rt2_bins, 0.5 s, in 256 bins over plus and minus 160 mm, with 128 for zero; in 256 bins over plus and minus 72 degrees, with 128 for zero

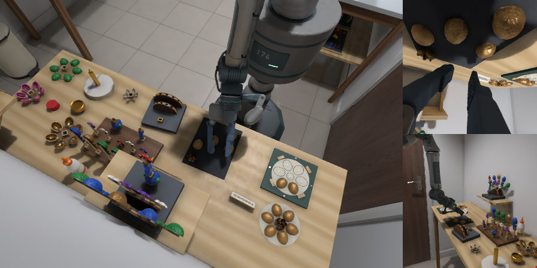R 600 32 56, 69 33 -65, -36 93 9, 34. Base. Camera 872 79 699, -40 -20 -89, -49 87 3

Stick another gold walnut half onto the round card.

0 135 79 126 127 127 78 158 128 128 128
